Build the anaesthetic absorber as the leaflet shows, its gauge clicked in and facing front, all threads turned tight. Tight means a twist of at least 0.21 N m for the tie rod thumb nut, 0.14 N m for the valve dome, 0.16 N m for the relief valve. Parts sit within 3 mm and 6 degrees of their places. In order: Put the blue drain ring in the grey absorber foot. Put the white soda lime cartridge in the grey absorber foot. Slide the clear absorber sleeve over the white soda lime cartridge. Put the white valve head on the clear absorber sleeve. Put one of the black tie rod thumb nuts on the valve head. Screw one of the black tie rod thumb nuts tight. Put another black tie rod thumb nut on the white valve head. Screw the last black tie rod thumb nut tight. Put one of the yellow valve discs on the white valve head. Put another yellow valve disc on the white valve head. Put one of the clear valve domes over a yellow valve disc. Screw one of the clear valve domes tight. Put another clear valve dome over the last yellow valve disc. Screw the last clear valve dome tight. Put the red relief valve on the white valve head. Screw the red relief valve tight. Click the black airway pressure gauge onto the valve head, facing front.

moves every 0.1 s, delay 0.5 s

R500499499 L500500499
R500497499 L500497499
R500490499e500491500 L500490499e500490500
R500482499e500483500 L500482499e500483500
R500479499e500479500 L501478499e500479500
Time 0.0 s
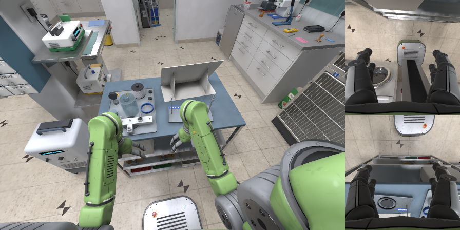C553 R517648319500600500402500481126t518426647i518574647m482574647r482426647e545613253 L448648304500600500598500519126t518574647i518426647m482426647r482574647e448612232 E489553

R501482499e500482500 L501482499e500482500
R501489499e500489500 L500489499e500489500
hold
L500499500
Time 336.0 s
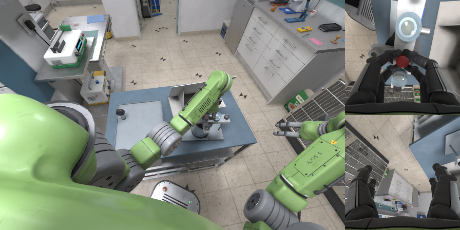C557 R625619303530590532410515542126t518426647i518574647m482574647r482426647e565612240 L545654348500600500493500600000t520507645i518491645m482491645r482510646e492609295 E523557

L499498500501518500500t498487493i500522488m500522487r500476487
L499498500500519500500t498485492i500525486m500525485r500473485
L499498500500517500500t498484490i500527484m500526484r500472483
L499498500500512499500t498485491i500526485m500524485r500473484
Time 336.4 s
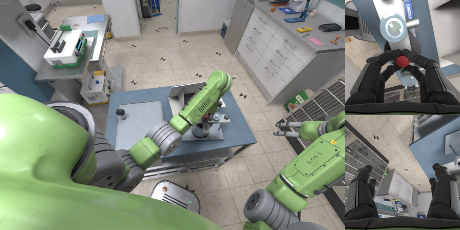C557 R625619303530590532410515542126t518426647i518574647m482574647r482426647e565612240 L546654348500600500527500596000t520507644i518490645m482492645r482510646e492608295 E523557

L499497500501508499500t497487493i500525487m500521487r500475486
L499497501501506500500t497489494i500524488m500520488r500477487
L499497501501506500500i500523488m500519489
L499499499500499500500r500478488
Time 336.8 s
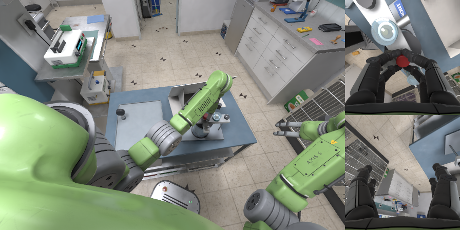C557 R625619303530590532410515542126t518426647i518574647m482574647r482426647e565612240 L546654348500600500551500586000t521505644i518490645m482494644r482509645e491606295 E523557

Lm500518489
hold
hold
hold
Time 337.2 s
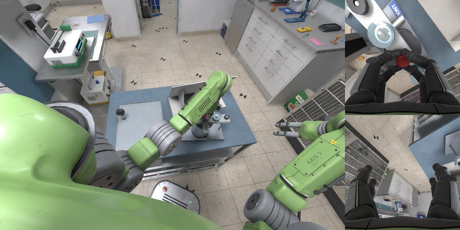C557 R625619303530590532410515542126t518426647i518574647m482574647r482426647e565612240 L546654348500600500561500579000t521504644i518490645m482495644r482509645e491606295 E523557

Lt497490494i500521489r500479488
Lt498497498i500512494m500508495r500488494
Lt498509501i500498499m500493500r500503499
Lt498515503i500490502m500485503r500512502
Lt497516503i500488502m500484503r500513502
Lt497515502i500488502m500486502r500513502
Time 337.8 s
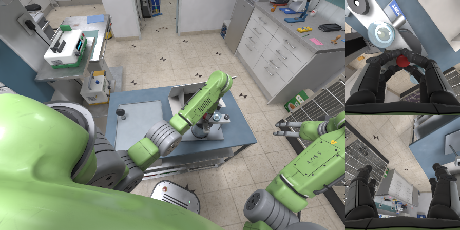C557 R625619303530590532410515542126t518426647i518574647m482574647r482426647e565612240 L546654347500600500560500580000t521505644i518490645m482495644r482508645e491606295 E523557

Lt499506501i500495501m500495501r500506501
Lt499500500i500499500m500499500r500501500
Lt500497500i500502500
Lm500501500r500498500
Li500501500
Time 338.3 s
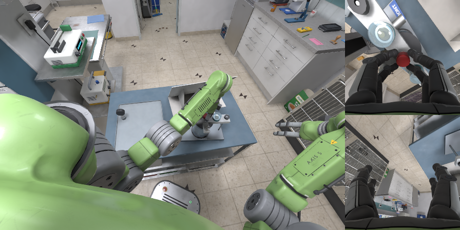C557 R625619303530590532410515542126t518426647i518574647m482574647r482426647e565612240 L546654347500600500559500580023t519520647i518481646m482481647r482519646e491606295 E523557

hold
hold
Lt500496500i500504500m500505500r500496500
Lt500495500i500505500m500506500r500494500
Lt500495500i500505500m500506500
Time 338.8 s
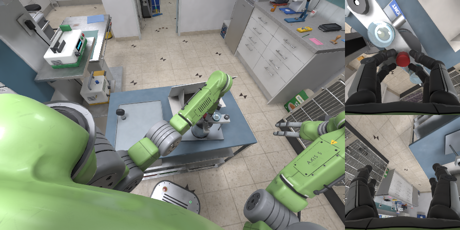C557 R625619303530590532410515542126t518426647i518574647m482574647r482426647e565612240 L546654347500600500559500580027t518521647i518479647m482478647r482522647e491606295 E523557

Lt500495500i500505500m500506500r500494500
Lt500499500i500505500m500506500r500494500
Li500505500
Lt500496499i500503499m500503499r500497499
Lt500489496i500511495m500511495r500489495
Lt500483493i500519490m500519490r500481490
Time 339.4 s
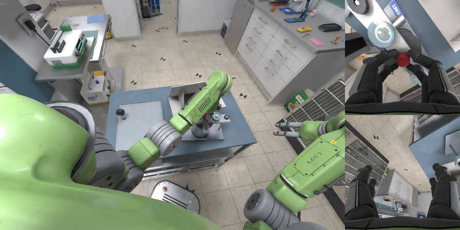C557 R625619303530590532410515542126t518426647i518574647m482574647r482426647e565612240 L546654347500600500559500580018t518517647i518483647m482483647r482516647e491606294 E523557

Lt500481491i500523488m500521488r500478488
Li500523488m500518490
Lt500485493i500520490m500514493r500484492
hold
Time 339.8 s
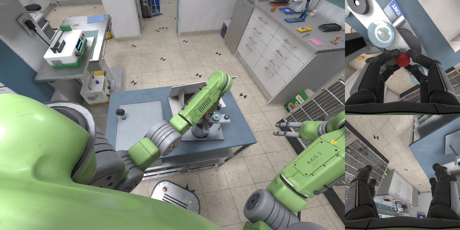C557 R625619303530590532410515542126t518426647i518574647m482574647r482426647e565612240 L546654347500600500559500580013t518516647i518487647m482489647r482512647e491606294 E523557

hold
L498498499500504499500i500521490
L498498499500509499500
L498498499500511500500i500521489m500516491r500481490
L498498499500511500500t498484492i500524487m500519489r500478488
L499498500500511500500t498482491i500527485m500521487r500476486
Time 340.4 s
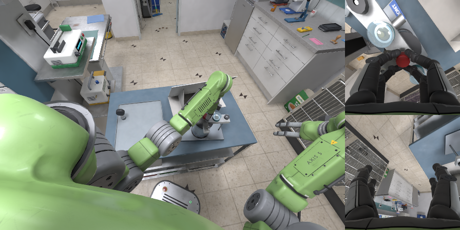C557 R625619303530590532410515542126t518426647i518574647m482574647r482426647e565612240 L546654347500600500559500581007t520511646i518489645m482495644r482508645e491606294 E523557

L499498500500511500500t498482490i500528484m500522486r500474485
hold
hold
L498498499501501499500
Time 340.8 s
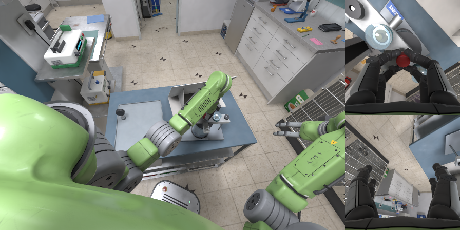C557 R625619303530590532410515542126t518426647i518574647m482574647r482426647e565612240 L546654347500600500568500573006t520510645i518489645m482496644r482508645e491606294 E523557

hold
hold
hold
hold
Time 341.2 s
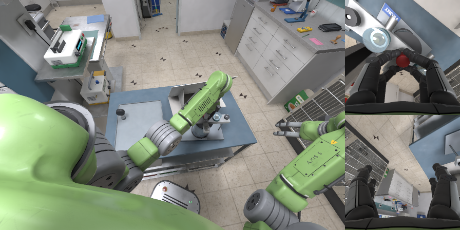C557 R625619303530590532410515542126t518426647i518574647m482574647r482426647e565612240 L546654347500600499576501565004t521508644i518489645m482497643r482507644e491605294 E523557

L498497500
L498496500
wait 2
L498496500500505500500
L498496500500508500500
L498496500500510500500
L498496499501510499500
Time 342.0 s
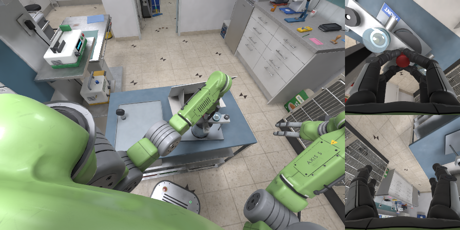C557 R625619303530590532410515542126t518426647i518574647m482574647r482426647e565612240 L545654347500600500576500565003t521508644i518489645m482497643r482507644e490605294 E523557

L498496499501507499500
hold
hold
L498496500500505500500
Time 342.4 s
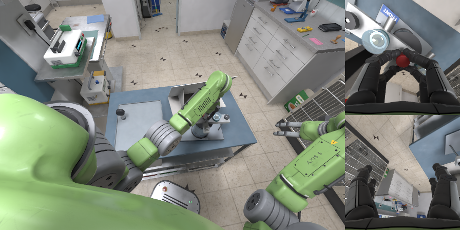C557 R625619303530590532410515542126t518426647i518574647m482574647r482426647e564612240 L545654347500600499580501560003t521508644i518489645m482498643r482508645e491605294 E523557

L498496500500509500500
L498496500501510500500
L498496500501510500500
hold
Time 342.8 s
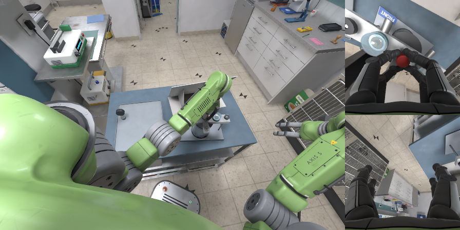C557 R625619303530590532410515542126t518426647i518574647m482574647r482426647e565612240 L545654347500600500584500554003t521507644i518489645m482498643r482508645e490605294 E523557

hold
hold
L498499499500500500500
hold
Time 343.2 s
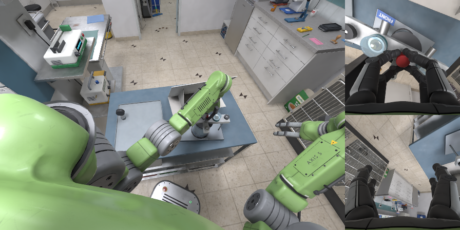C557 R625619303530590532410515542126t518426647i518574647m482574647r482426647e564612240 L545654347500600500589500545002t521507644i518489645m482498643r482508645e490604294 E523557

hold
hold
Lt498487492i500526485m500518488r500476485
Lt498496497i500515493m500506496r500487493
Lt498508501i500499499m500489502r500504500
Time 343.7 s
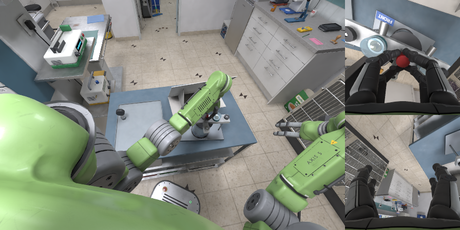C557 R625619303530590532410515542126t518426647i518574647m482574647r482426647e565612240 L545654347500600499591501542002t521507644i518489645m482498643r482508645e491604294 E523557

Lt498513503i500490502m500480504r500513502
Lt498514503i500489502m500477504r500513502
Lt498511502i500490502m500480503r500512502
Lt498504500m500493501r500505501
Lt499500500i500493501m500501500
Lt500498500i500492501
Lm500503500
Li500492501r500504501
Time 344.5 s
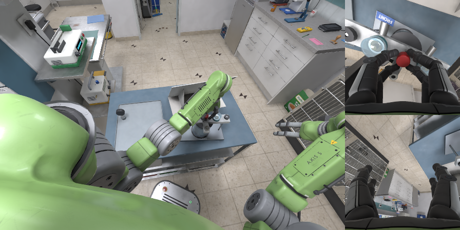C557 R625619303530590532410515542126t518426647i518574647m482574647r482426647e565612240 L545654347500600500591500542019t520519646i518483646m482483646r482518646e491604294 E523557

Li500492502
Li500492502r500505501
L497496499500500499500i500491502
L493484500500501499500
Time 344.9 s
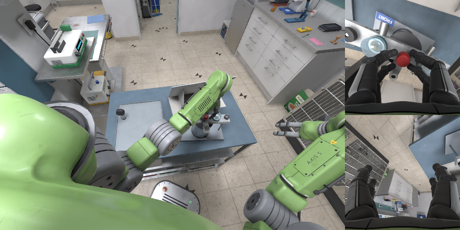C557 R625619303530590532410515542126t518426647i518574647m482574647r482426647e565612240 L545654347500600500591500542024t518522647i518482646m482477646r482519646e491604294 E523557

L483475503500499500500t500504500i500489500m500496500r500506500
L468473506500496500500t500505500i500494500m500495500r500503500
L454479509500492500500i500500499m500496500
L444488511500489500500i500504499
Re501499501 L439496512500486500500e473509495
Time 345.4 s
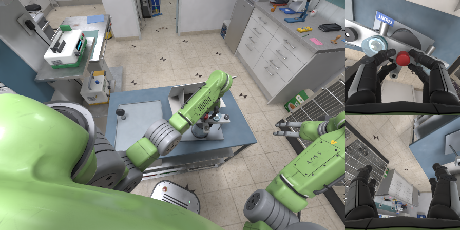C557 R625619303530590532410515542126t518426647i518574647m482574647r482426647e565612240 L545653347500600500591500541029t519521647i518477647m482479647r482523647e491603294 E523557

L437502512500484500500
L437505513500483501500
L438508513499482501500i500501500
L438511512499480501500
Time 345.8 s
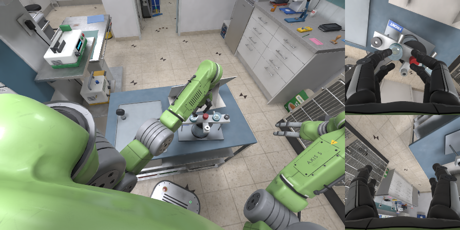C557 R625619303530590532410515542126t518426647i518574647m482574647r482426647e565612240 L531643351501600500588499548040t519526647i518470647m482474647r482526647e484600293 E523557

L438512512500480501500
L438513512500479501500
L439513512500479501500
L439514512500479501500
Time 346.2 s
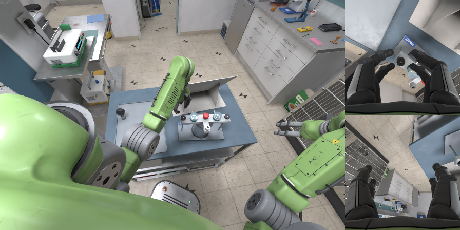C557 R625618303530590532410515542126t518426647i518574647m482574647r482426647e565611240 L506643356501600500575499567037t519526647i518473646m482474647r482526647e473602290 E523557

L439515512500479501500
L439515512500480501500
L440515512501481501500
L440515512501481501500
